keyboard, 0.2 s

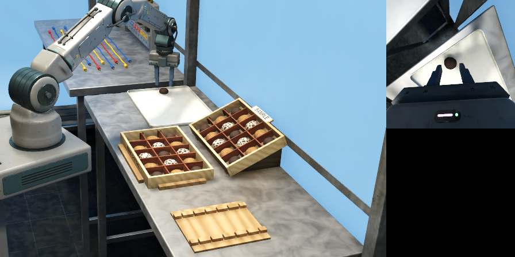R -79 798 2200, 1 100 1, 99 0 -17, 43. Base. Camera 1706, 2 41 91, 100 -4 0

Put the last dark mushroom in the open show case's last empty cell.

> f16
